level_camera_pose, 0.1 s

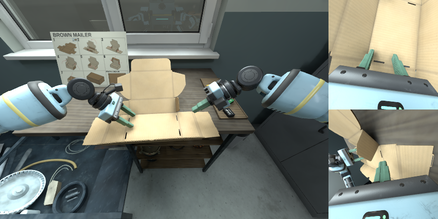R 133 330 331, -75 66 -4, 66 75 4, 0. L -145 371 309, 59 80 4, 5 1 -100, 52. Base. Head 0 45. Camera 1149, 0 71 71, 100 0 0
R533582333425566496566575504000 L464593327559580504505501400052 B500500500 E500500

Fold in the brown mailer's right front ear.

R541584321425566496566575503000 L464597327558582504505501400052
